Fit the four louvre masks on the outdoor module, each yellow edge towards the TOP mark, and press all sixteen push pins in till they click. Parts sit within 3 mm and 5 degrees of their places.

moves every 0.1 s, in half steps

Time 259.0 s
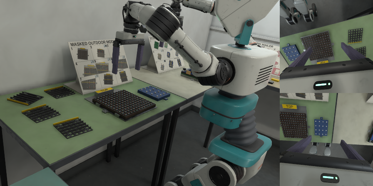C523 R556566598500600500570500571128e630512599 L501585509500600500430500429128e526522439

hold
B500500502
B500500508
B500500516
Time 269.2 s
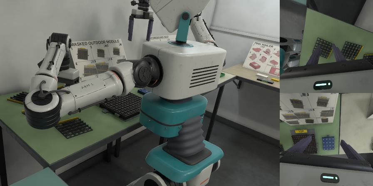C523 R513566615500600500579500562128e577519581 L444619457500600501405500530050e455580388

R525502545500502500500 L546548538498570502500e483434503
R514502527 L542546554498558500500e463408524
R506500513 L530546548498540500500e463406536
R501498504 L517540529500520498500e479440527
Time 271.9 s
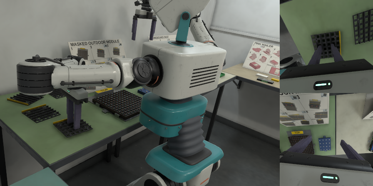C523 R517566622500600500579500561128e577521582 L453637468500600500430500571041e448560394

L497450495
L492448488
L490460488
L489476490
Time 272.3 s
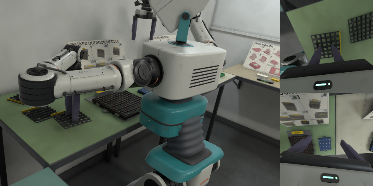C523 R517566622500600500579500561128e577521582 L452627466500600500430500571041e450565391

L491486492
L495492495
hold
hold
hold
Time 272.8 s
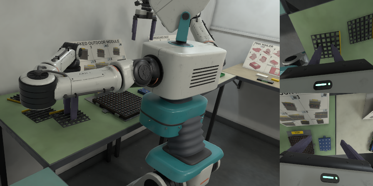C523 R517566622500600500579500561128e577521582 L451626465500600500430500571041e450566390

L500500500
hold
Re500500500 Le500510502
Le500518502
Le499522504
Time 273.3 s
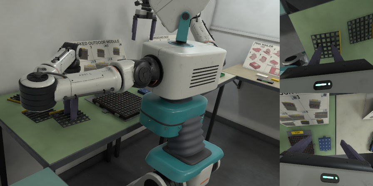C523 R517566622500600500579500561128e577521582 L450626465500600500430500571041e450568391

L500500500e499530506
Le498540510
Le500552512
Le500540510
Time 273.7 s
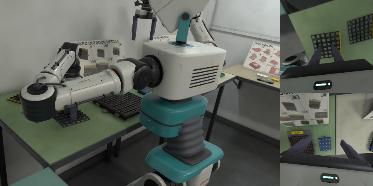C523 R517566622500600500579500561128e577521582 L450626465500600500430500571041e450578393

hold
hold
R500500502 L502500502e499502504
L507500517e489506518
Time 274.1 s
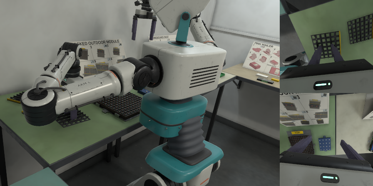C523 R517566622500600500579500561128e577521582 L451626465500600500430500571041e450580393

L513500531500498500500
R500502500500502500500 L519500544500496500500
L529500566e466562596
L537498583502498500500e461538611
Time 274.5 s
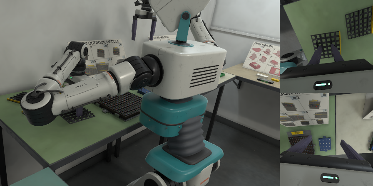C523 R517566622500600500580500560128e577521582 L455626475500600500428500570041e444588408

L541498592502496500500e464510618
L543498596502496500500e470498617
L543500596502496498500e479486614
L543500596502496498500e484474605
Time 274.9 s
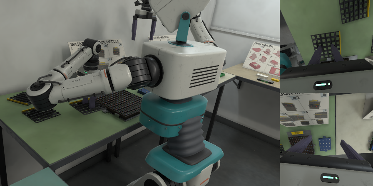C523 R517566622500600500580500560128e577521582 L464626496500600499426500568041e437589434

L543500596502496498500e491464602
L543500596e497456599
L545500597502496498500e504450596
L545500597e509446589
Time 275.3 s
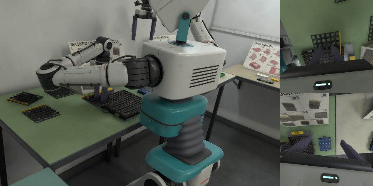C523 R517566622500600500580500560128e577521582 L474626518500600499425501566041e436579457

L541504592502496498500e516446584
L535510581502496498500e523474571
L525516557504498499500e521502546
L515520533e512512522
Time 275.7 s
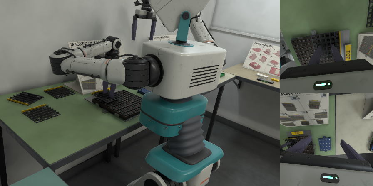C523 R517566622500600500580500561128e577520582 L481628535499600499423500564041e440573473

L508518513e505512507
L501512504e502504502
L500506500
hold
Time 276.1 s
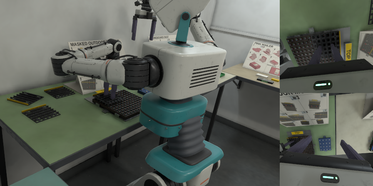C523 R517566622500600500580500560128e577521582 L482631536500600500423500564041e441574474

hold
L500502500
L500506500
L500510500
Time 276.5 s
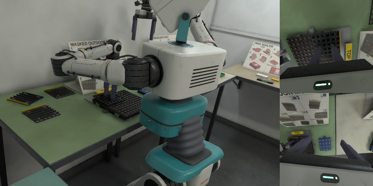C523 R517566622500600500580500560128e577521582 L482632536500600500423500564041e441575474

L500510500
L500510500
L500510500
L498510502
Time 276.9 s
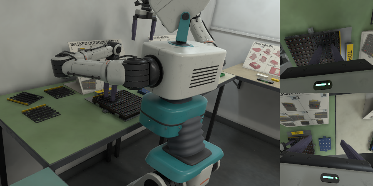C523 R517566622500600500580500560128e577521582 L482634536500600500423500564041e441576474

hold
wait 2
L500500500500500500510
L500500500500500500509
hold
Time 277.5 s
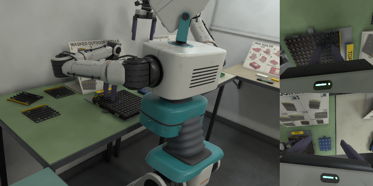C523 R517566622500600500580500560128e577521582 L482634536500600500423500564051e441576474

hold
L498490502
L491468503
L469460505
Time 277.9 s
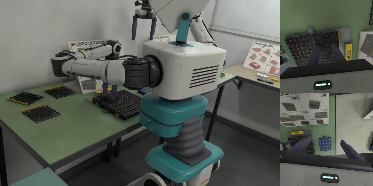C523 R517566622500600500580500560128e577521582 L481631537500600500423500564050e441575474

L434468507
R500500500 L409480511500498500500
L399492511
L398498513
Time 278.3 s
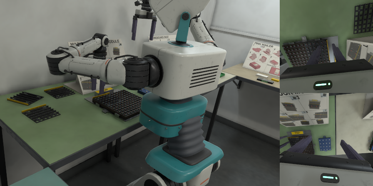C523 R517566622500600500580500560128e577521582 L463626539501600500423500563050e438571469

L400500516
L398500517
L398500517500498502500
L399500520
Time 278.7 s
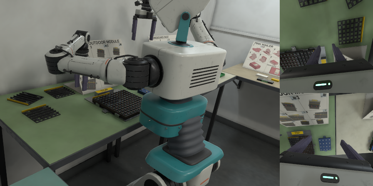C523 R517566622500600500580500560128e577521582 L440626542501600499422501563050e438570468

L401500524e510482526
L409508525
L421522525
L444534521
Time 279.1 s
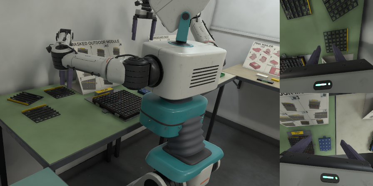C523 R517566622500600500580500560128e577521582 L419629548501600499422502563050e442568478

L474536510
L493530505
L500520502
L500512502
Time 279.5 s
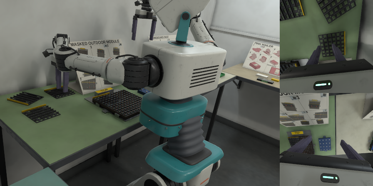C523 R517566622500600500580500560128e577521582 L417635548500600499422501563050e443570478

hold
hold
hold
L501508506
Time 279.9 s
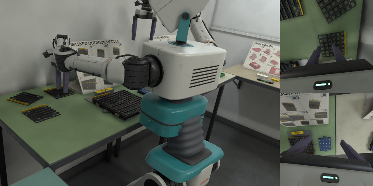C523 R517566622500600500580500560128e577521582 L416635549500600500422500563050e443571478

L500516512
L498518510
L499514506
L500510502
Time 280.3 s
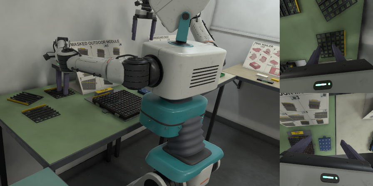C523 R517566622500600500580500560128e577521582 L416639551500600500422500563050e445572481

L500508500
hold
hold
L498500500500500500478
hold
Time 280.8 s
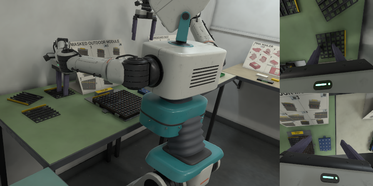C523 R517566622500600500580500560128e577521582 L416640550500600500422500563050e445572481

hold
hold
hold
hold
L502474500
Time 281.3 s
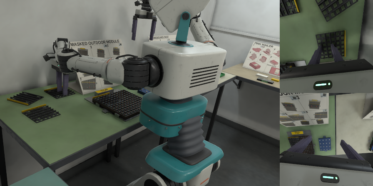C523 R517566622500600500580500560128e577521582 L416640550500600500422500563041e445572481

L505448495
L518436475
L537440451e463480429
L552462432e460488410
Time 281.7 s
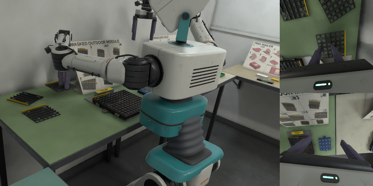C523 R517566622500600500580500560128e577521582 L420627545499600500422499563041e439568472

L566486422e468504413
L581498430498500498500
L592502447
L601502468
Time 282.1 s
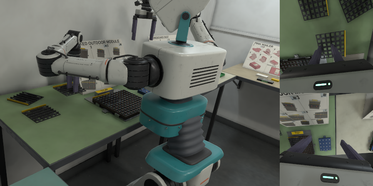C523 R517566622500600500580500560128e577521582 L437626531499600501422498563041e434570456

L605502489
L608502510
L605502524
L601500537498502498500e520498564
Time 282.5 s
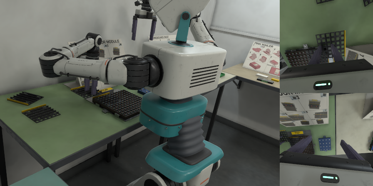C523 R517566622500600500580500560128e577521582 L460626532499600500422499563041e436572462

L598500545
L595500551
L592502554
L590500556
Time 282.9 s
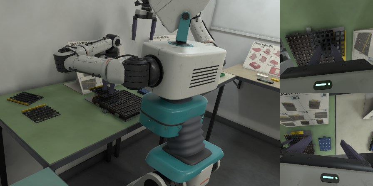C523 R517566622500600500580500560128e577521582 L481626543500600499423500563041e444571480

L590500554
L589504551
L581508546
L557514534e538502537
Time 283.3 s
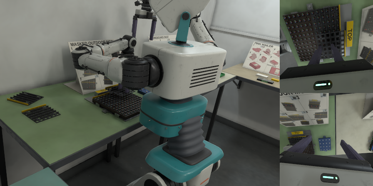C523 R517566622500600500580500560128e577521582 L501627554500600499423500563041e456572496

L531520519e519500517
L513518508e507506505
L504514503
hold
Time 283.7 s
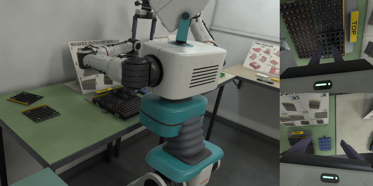C523 R517566622500600500580500561128e577521582 L505631557500600499423500563041e459573498

hold
hold
L498506498502502500500
L498512498
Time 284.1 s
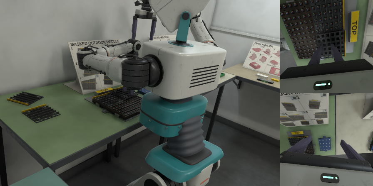C523 R517566622500600500580500560128e577521582 L505631556500600500423500564041e459573498

L498512500
L498510500
L498510500
L500510500
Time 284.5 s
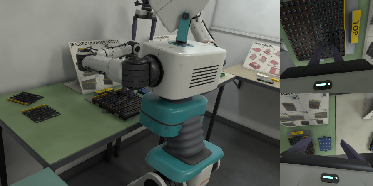C523 R517566622500600500580500560128e577521582 L505634556500600500423500564041e459574497

hold
hold
L498502500500500500510
L498502500500500500509
hold
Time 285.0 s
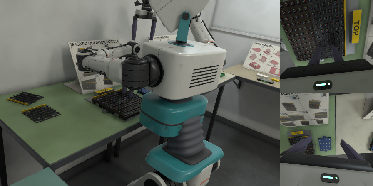C523 R517566622500600500580500560128e577521582 L505634556500600500423500564044e459575497

hold
L498500500
L494482499500498500500
L487462496500492500500
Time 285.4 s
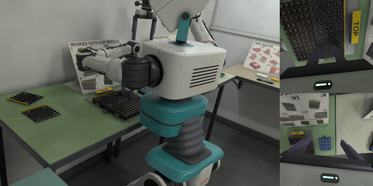C523 R517566622500600500580500560128e577521582 L504633556500600500423500563050e458574497

L458460487500478500500
L425470477500462500500
L407484472500454500500
L403496472500454500500
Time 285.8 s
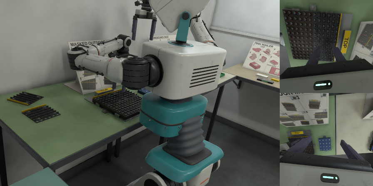C523 R517566622500600500580500560128e577521582 L490626552500600500409500542050e450572489

L403500472500454500500e457496442
L406500470498452500500
L406500470498452500500
L403502472500452500500
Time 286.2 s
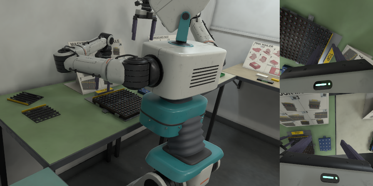C523 R517566622500600500580500560128e577521582 L468626545500600500400500507050e442572476

L401500471500452502500
L403498472500454502500
L405500472500454500500
L403500472500452500500
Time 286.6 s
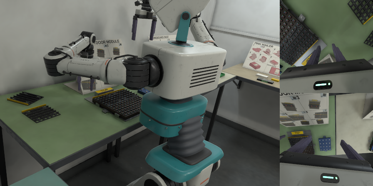C523 R517566622500600500580500560128e577521582 L444626538500600500406501466050e436572463

L403500472500452502500e488490463
L403500472500452502500
L403500472500452500500
L403500472500454500500
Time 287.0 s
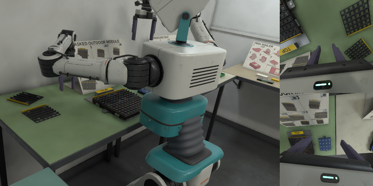C523 R517566622500600500580500560128e577521582 L425626532501600500422501437050e435570459

L404500470500454502500
L405500472500452502500
L405500472500452502500
L405504472500454502500
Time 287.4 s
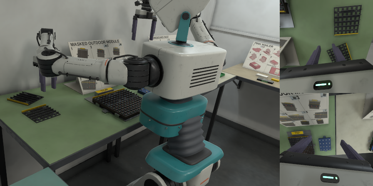C523 R517566622500600500580500560128e577521582 L404626526501600500450500413050e435569458

L415516475500458502500
L428528480500466502500
L457534489500480502500
L482532497500492502500
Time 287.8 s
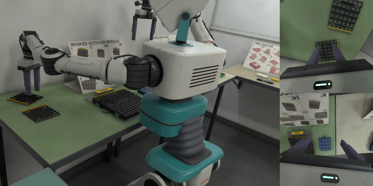C523 R517566622500600500580500560128e577521582 L389631521501600500474500404050e436570463

L496524501
L500516502
hold
hold
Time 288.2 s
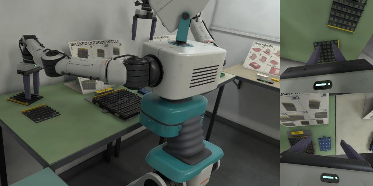C523 R517566622500600500580500560128e577521582 L388635521500600500474500403050e436571463

hold
hold
L497512504500502500500
L497524506500504500500
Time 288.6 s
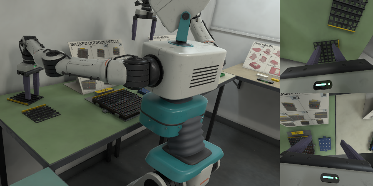C523 R517566622500600500580500560128e577521582 L388638522500600500473500404050e437572465

L499524506500504500500
L500514502
L500506500
hold
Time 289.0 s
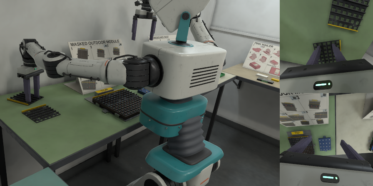C523 R517566622500600500580500560128e577521582 L388640522500600500472500404050e437573465

hold
L498500500500500500478
Le499492496
hold
hold
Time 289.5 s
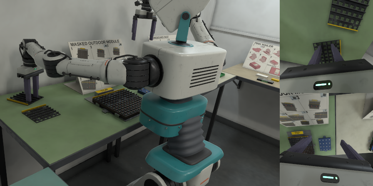C523 R517566622500600500580500560128e577521582 L388640522500600500472500404041e437573465

hold
hold
L502476500
L508452499500504500500
L531440497500516500500
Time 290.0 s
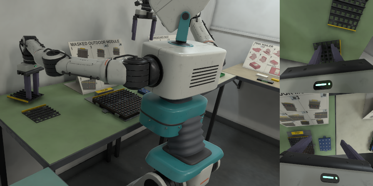C523 R517566622500600500580500560128e577521582 L389635522500600500471500404041e436571464

L560440494500530500500e483482444
L583460492500542500500e484490437
L597484488500550498500
L604496487499552496500
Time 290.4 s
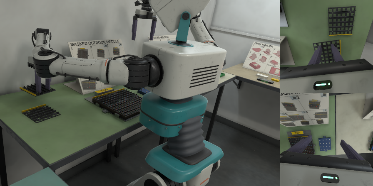C523 R517566622500600500580500560128e577521582 L405626520498600501444500417041e433569450

L606500487498552498500
L605502489498552498500
L603502489498554498500
L605500489498554498500
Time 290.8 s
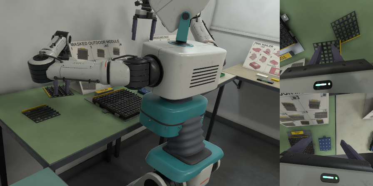C523 R517566622500600500580500560128e577521582 L428626518498600500416499446041e433571444

L605500489498552498500
L605502489498552498500e500498502
L605502489499554496500
L605500491501554496500
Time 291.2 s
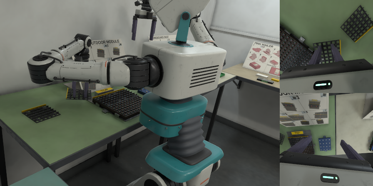C523 R517566622500600500580500560128e577521582 L451626515499600500401499483041e433571443

L605500491500552498500
L603500489498552500500
L603502489498552498500
L603502489500552498500
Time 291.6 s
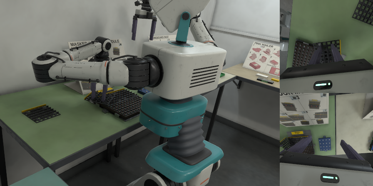C523 R517566622500600500580500560128e577521582 L474626513499600500403499523041e434573451

L601502489500552498500e512496559
L597504490498548498500e512480561
L586508492498544498500e518486562
L560514494500532500500e513502543
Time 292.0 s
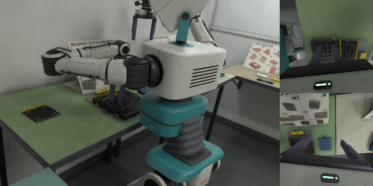C523 R517566622500600500580500561128e577520582 L495627511499600500418500558041e437571465

L535520496500516498500e509510522
L514518498500506498500
L502512498
L500506500
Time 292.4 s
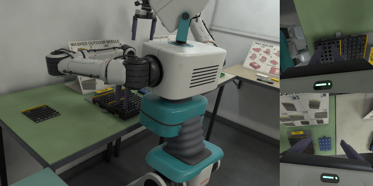C523 R517566622500600500580500560128e577521582 L499631510500600500423500564041e438573468

hold
hold
hold
L500506502
L500510502
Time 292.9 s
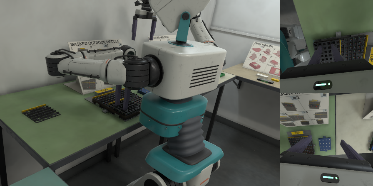C523 R517566622500600500580500560128e577521582 L499631510500600500423500564041e438573468

L500512502
L498510502
L498510500
L498510500
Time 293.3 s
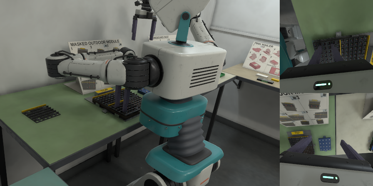C523 R517566622500600500580500560128e577521582 L499634511500600500423500564041e438574467

hold
hold
L500502502500500500510
L500502502500500500509
hold
